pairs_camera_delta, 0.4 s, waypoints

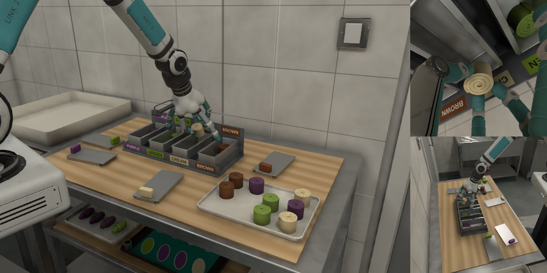R -27 -33 1080, 26 68 69, 48 -71 52, 32, tips 0 -23 146, 93 -30 143, 14 20 146, -14 19 146, -94 -30 142. Base. Camera 492, -2 -92 -39

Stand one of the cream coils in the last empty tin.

position x=+1 y=+38 z=+20 rotation rx=+0.6 ry=-0.5 rz=-0.5 grip=-15 thumb thumb_x=+0 thumb_y=+4 thumb_z=-2 index index_x=+0 index_y=+0 index_z=+0 middle middle_x=-3 middle_y=-2 middle_z=-1 ring ring_x=+2 ring_y=-3 ring_z=-1 little little_x=+0 little_y=+0 little_z=+0 | base forward=+0 left=+0 turn_left=+0.0
